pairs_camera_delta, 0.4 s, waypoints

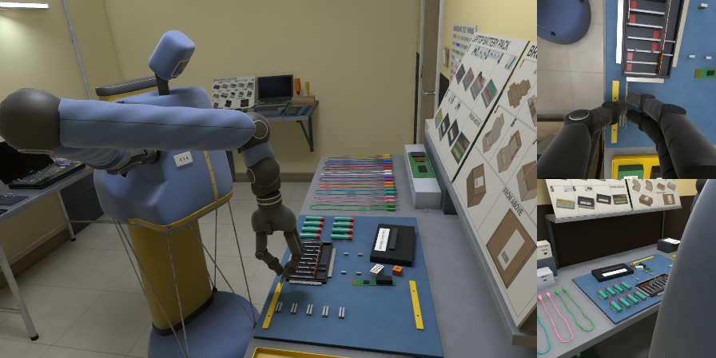R 37 225 984, 18 93 33, 95 -8 -30, 0, tips 0 -10 176, 15 9 178, -15 10 178. Base. Camera 1454, -10 -93 -36

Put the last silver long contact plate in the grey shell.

position x=+22 y=-24 z=+80 rotation rx=+0.2 ry=-0.1 rz=+0.0 thumb thumb_x=+0 thumb_y=+11 thumb_z=-5 index index_x=+0 index_y=-9 index_z=-4 middle middle_x=+0 middle_y=-8 middle_z=-3 | base forward=+0 left=+0 turn_left=+0.0
